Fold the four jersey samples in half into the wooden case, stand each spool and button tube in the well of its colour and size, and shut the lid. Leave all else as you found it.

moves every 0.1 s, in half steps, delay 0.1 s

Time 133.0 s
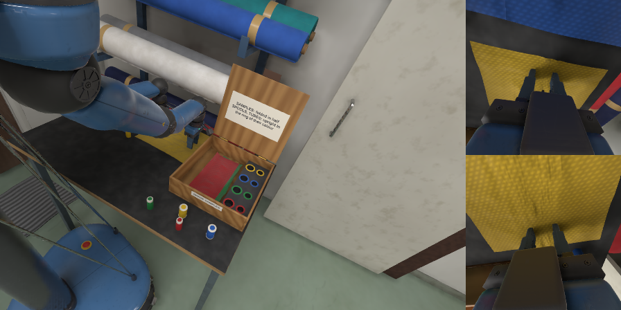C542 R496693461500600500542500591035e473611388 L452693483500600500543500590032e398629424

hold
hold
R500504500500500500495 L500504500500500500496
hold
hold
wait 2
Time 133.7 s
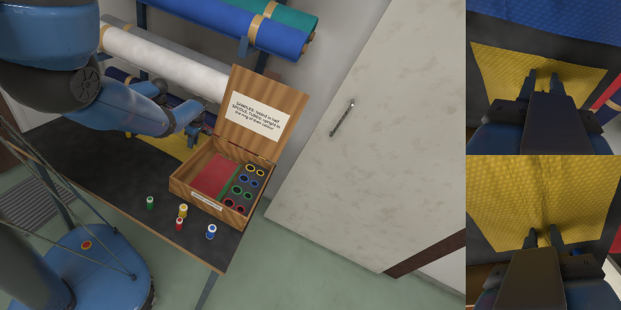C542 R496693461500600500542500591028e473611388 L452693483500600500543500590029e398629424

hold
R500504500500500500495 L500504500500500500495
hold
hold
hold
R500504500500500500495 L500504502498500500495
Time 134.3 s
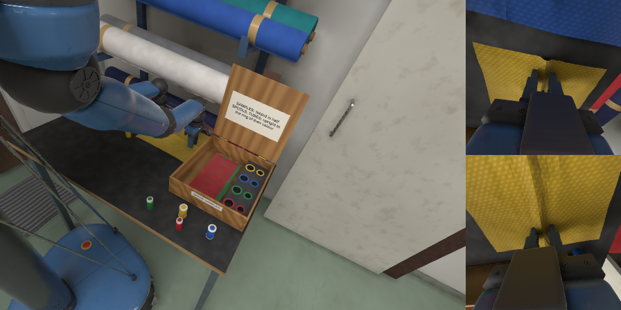C542 R496693461500600500542500591024e473611388 L452693483500600500543500590024e398629424

hold
L500504500
hold
R500504500500500500496 L500504500500500500496
hold
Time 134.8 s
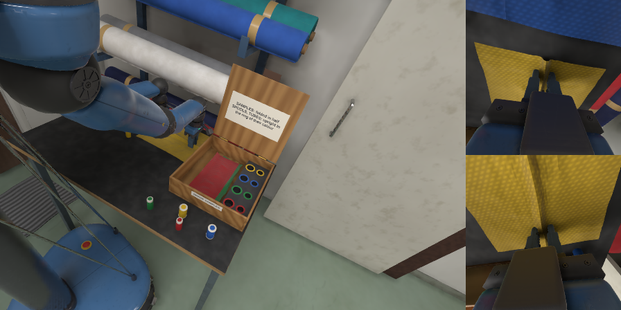C542 R496693461500600500542500591016e473611388 L452693483500600500543500590016e398629424

hold
hold
R500504500498500500494 L500504500500500500495
hold
R500504500500500500500
hold
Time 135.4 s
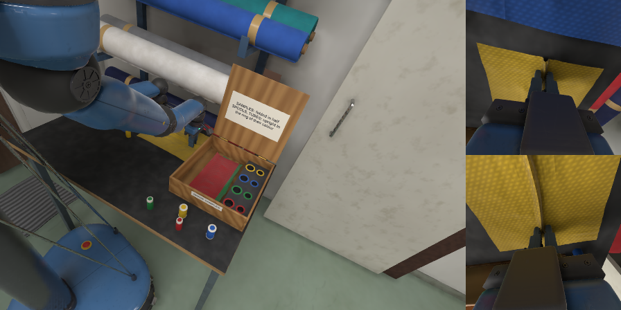C542 R496693461500600500543500591010e473610389 L452693483500600500543500590011e398629424

hold
R500504500500500500497 L498504498500500502497
R500504500500500500507
L500504500
R500504498500500500497 L500504500498500500497
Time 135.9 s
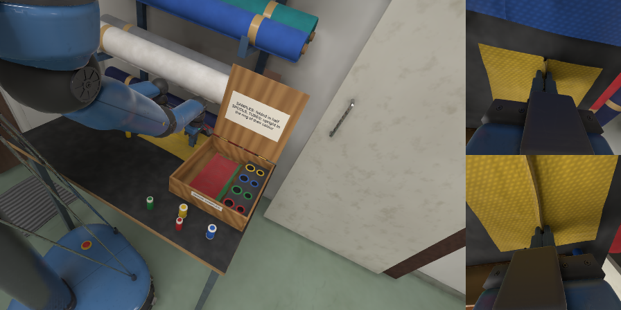C542 R496693461500600500543500590006e473611389 L452693483500600500543500590007e398629424

hold
R500504500500500500497 L498504500500500500505
hold
hold
R500504498498500500505
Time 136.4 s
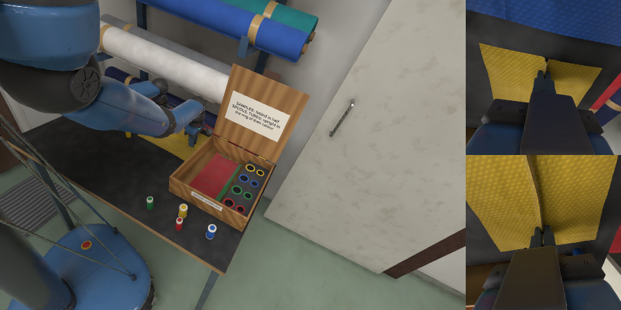C542 R496693461500600500543500590007e473611388 L452693483500600500543500590004e398629424

hold
hold
R500504500500500500490 L500504500500500500495
hold
hold
hold
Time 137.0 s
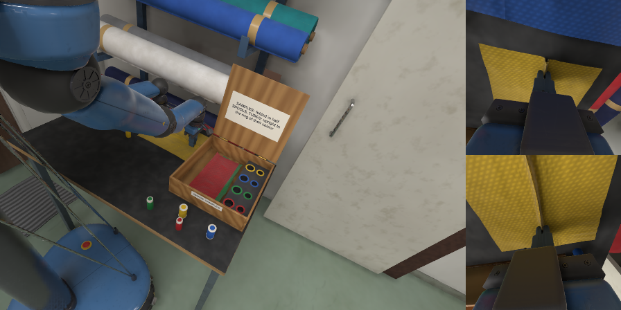C542 R496693461500600500543500590002e473611389 L452693483500600500543500590002e398629424

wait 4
R500498500 L498498498
R500490500 L498492498
R502476500504500499500 L500478500502500500500
R500464500 L500464500504500499500
R500454498504500498500 L500454498504500498500
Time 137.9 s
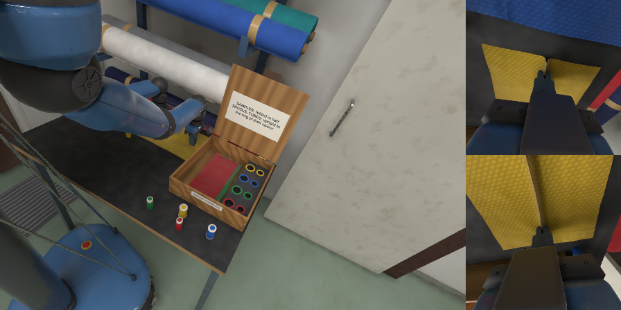C542 R497691461500600501543499590002e473613387 L452691483500600501543499590002e397629423

R500448498506500497500 L498450498504500498500
R500450498506500497500 L498448498504500498500
R500448502504500498500 L500448500506500497500
R496448501506500497500 L498448502506500499500
R492446499508502497500 L495448505508504497500
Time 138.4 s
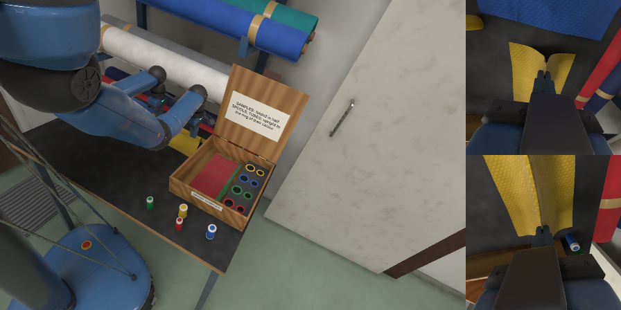C542 R496677461502600506543494590002e471618382 L451677483503600505543494590002e396631421

R486446498509508495500 L491446511511508495500
R478446499513512492500 L486444514513510494500
R469446498515514492500 L482444518515514492500
R465444496517516490500 L479444523517516490500
R461446497519518488500 L479446525519518490500
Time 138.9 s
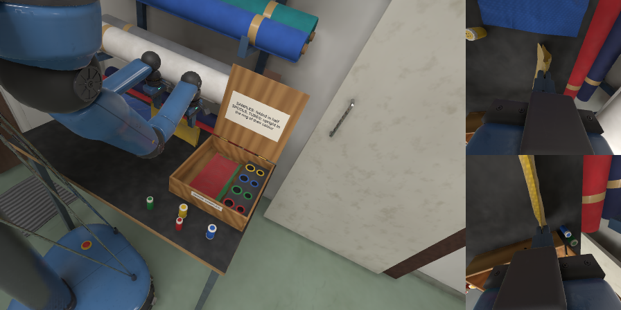C542 R492662461509598516549481585002e466623376 L448662486509598516549482585002e393632420

R459450497517520488500 L477450525519520488500
R455456498517522488500 L477456527517522488500
R449462498515522488500 L474462530515522488500
R443470499513524488500 L472470532515524488500
R439476500513526488500 L472476534515526488500
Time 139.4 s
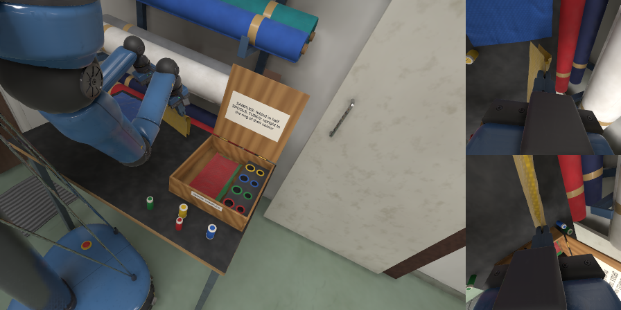C542 R479649460525593528561462570002e457627371 L442649493525593528561463570002e388633420

R438478502512528486500 L472478532512528486500
R438478502512528486500 L474478530512526486500
R444480501510524487500 L477480527510524487500
R452482500507520489500 L481484523507520489500
R466488502505514493500 L488488516505514491500
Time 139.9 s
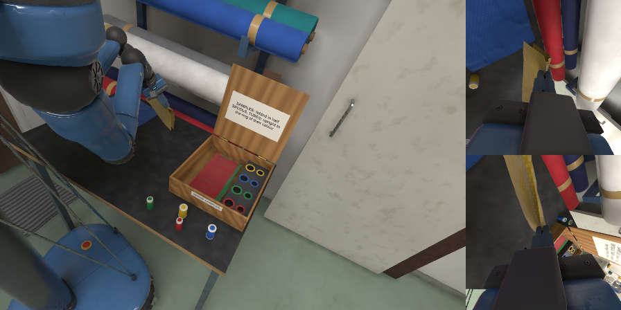C542 R463642460544585530570447548002e447627371 L435642502544585530570447548002e382634422

R480494503503508496500 L493492509503508496500
R492496499502504498500 L497496504502504498500
hold
hold
hold
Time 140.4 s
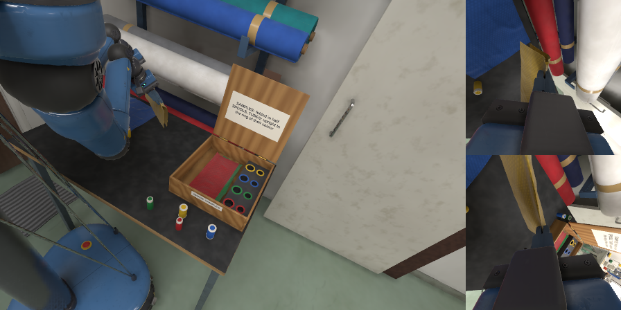C542 R457640461550582529571443541002e443626373 L433641505550582528571443541002e380634423

hold
hold
R502500500 L502500500
hold
R500500500
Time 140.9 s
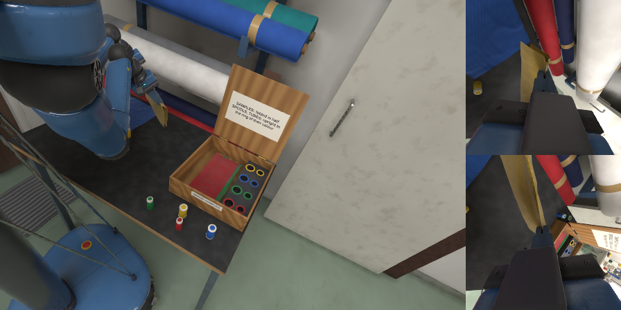C542 R457640461550582529571443541002e443626373 L433641505550582528571443541002e380634423

R500500500
hold
R500500500
hold
hold
B499500497
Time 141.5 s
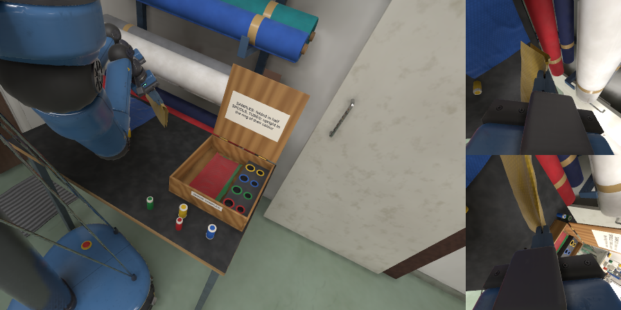C542 R458641461550582529571443541002e443626373 L433641505550582528571443541002e380634423

B498499489
B496499477
B494498464
B492498453
B490498445
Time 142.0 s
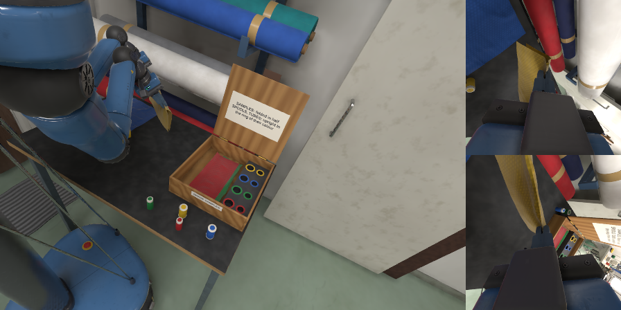C542 R464641455551582525574443536002e444626368 L443641501552582525574443536002e385634423

B489497437
B488497431
B487497427
B487498426
B487497426
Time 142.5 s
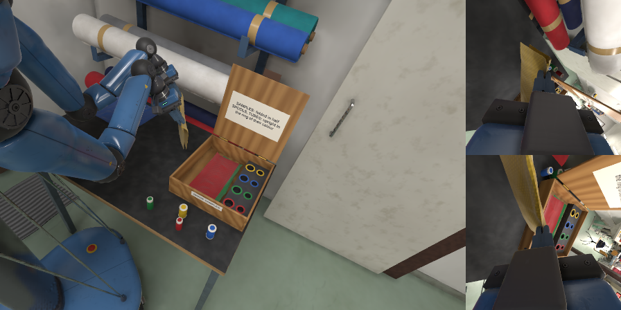C542 R487641430556582512580443517002e446626350 L478641479556582511580443517002e402634418

B488497428
B488497432
B489498439
B491498447
B493498457
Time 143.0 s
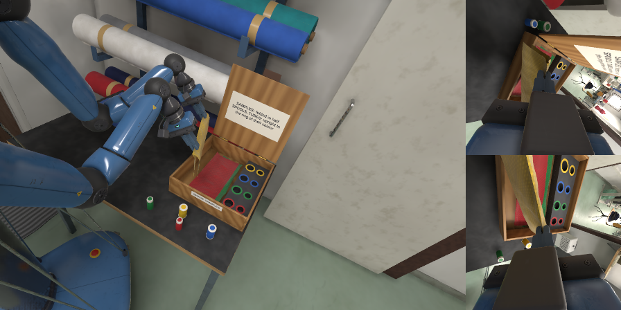C542 R504641396557582497582443494002e443626331 L508641446557582496582443495002e418634408

B495499468
B496499479
B499500491
hold
hold
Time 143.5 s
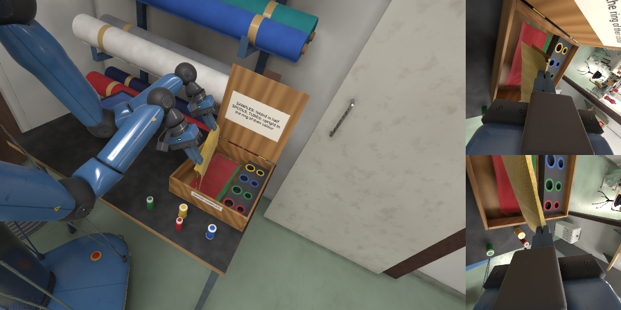C542 R508641382556582490581443486002e440626324 L517641431556582490581443486002e424634403

hold
hold
hold
hold
hold
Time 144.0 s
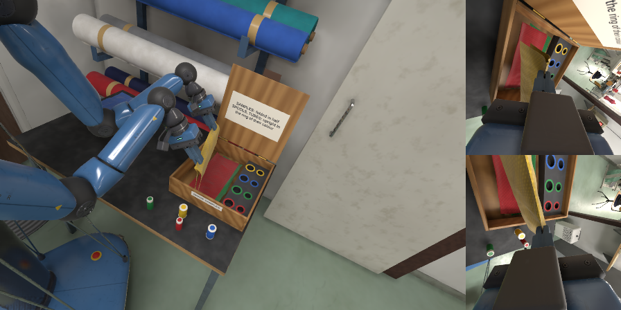C542 R508641383556582490581443486002e440626324 L517641432556582490581443486002e424634404

hold
hold
hold
R504500499500502500500 L506498499500502500500
R508500501500504502500 L512500500500504502500
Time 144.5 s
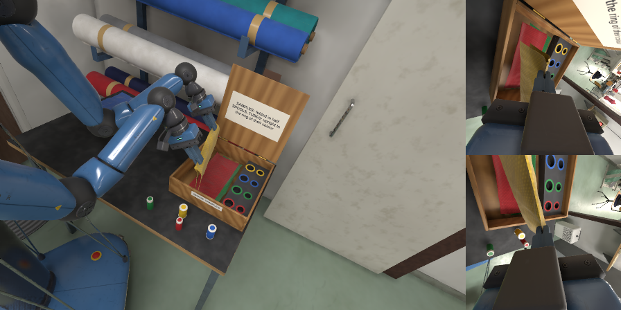C542 R508641383556582490581443486002e440626324 L517641432556582490581443486002e424634404

R516502502501506504500 L526502501501508504500
R523502503501510504500 L538502499502510504500
R529502504502514504500 L548502500503512506500
R531504506503514506500 L557504501503514506500
R533502506503514508500 L558502499503516506500
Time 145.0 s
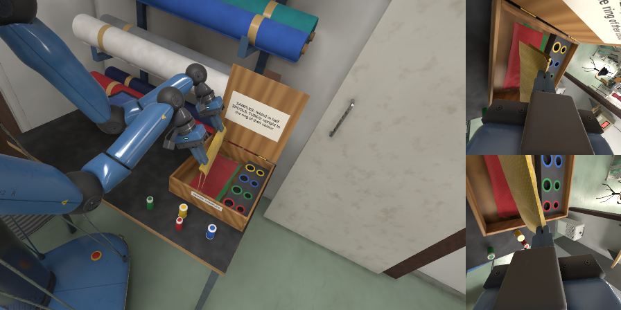C542 R513641383553584486581445479002e444622328 L525641432552584486581446479002e432630407

R533502506501516508500 L556502497503516506500
R531504506501516506500 L556504497503514506500
R531506506503514506500 L554506497503512506500
R529512504505512507500 L548510498503510508500
R526520501505508507500 L540518495505510507500
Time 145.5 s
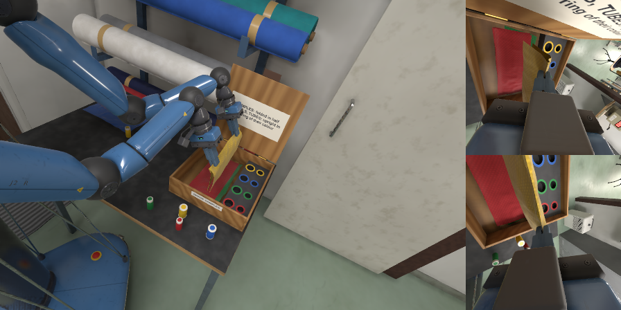C542 R522643385545587481581451466002e453615333 L542643431545587481581451466002e447620411

R522528497505504507500 L529528492505506507500
R517534494503502510500 L521534491505502507500
R513536494503502508500 L515536494505500507500
R508538497505500505500 L508538497503500508500
R502536498505500505500 L502536500
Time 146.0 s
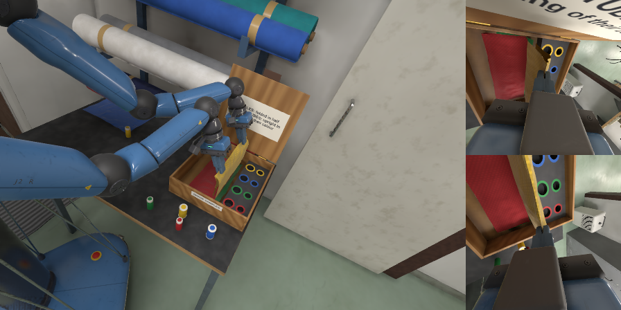C542 R528651384537591482582459461002e458612333 L550651429537591483582459461002e455613410

R496532501 L496532501502500502500
R490530503500500502500 L488530503502500504500
R485528506500498502500 L485526506
R479522509502500504500 L479524511500500502500
R475520511 L475520511500500502500
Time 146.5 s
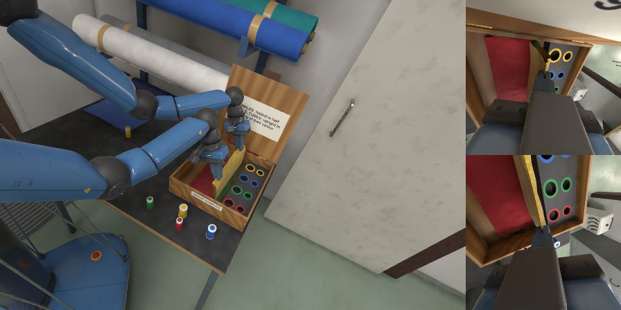C542 R527660385534593484584462460002e457613332 L548660430534593484584463460002e454614410

R473520511500500502500 L473518511502500502500
R471518512500500502500 L473518513502500502500
R471516514 L471520514501500504500
R473518513502500502500 L473518511
R475520511502500504500 L473518511502500502500
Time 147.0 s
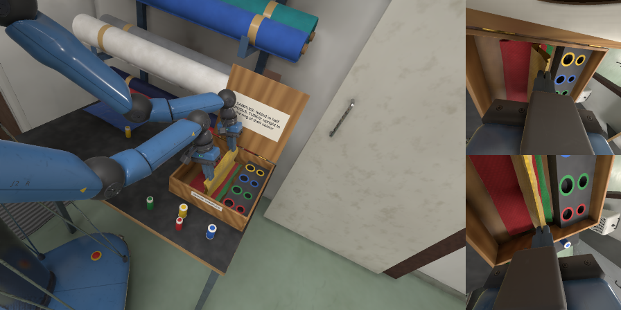C542 R519666389532594485584465460002e454614333 L541666434531594485585465460002e450618410

R475522509 L473520511502500504500
R475522511501500504500 L475522511502500504500
R475524511502500504500 L477524511502500504500
R477524511502500504500 L479524511502500504500
R479524509503500506500 L479524509502500504500
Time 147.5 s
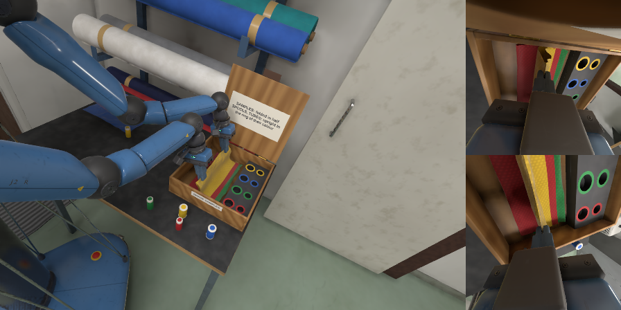C542 R513672392529595486585468459002e451615333 L534672437529595487586468459002e445621410

R481522508503500506500 L481524508503500506500
R483524506503500506500 L483524508503500506500
R485524506503500506500 L483524508503500506500
R485524506503500506500 L483524506503500506500
R487522506503500506500 L487520506503500506500
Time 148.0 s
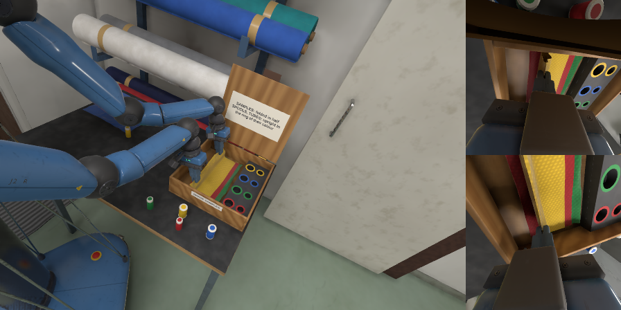C542 R507679394524596488587473458002e451615334 L529679439524596489587473459002e443623410

R487520506503500508500 L489520505503500508500
R491516505505500507500 L490518503503500508500
R492514503503500506500 L494514503503500506500
R494510501502500504500 L496508502502500504500
R496506502 L496504501
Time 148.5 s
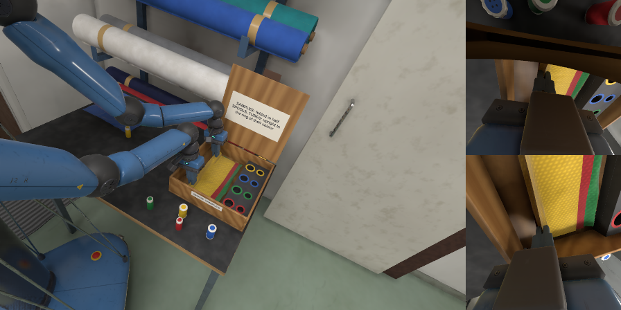C542 R504685396518598491588479458002e451615334 L526685441518598491588480458002e443622411

R498502500500500502500
hold
hold
L500500500
R500500500 L500500500500500502500
R498500500500500502500 L498500502
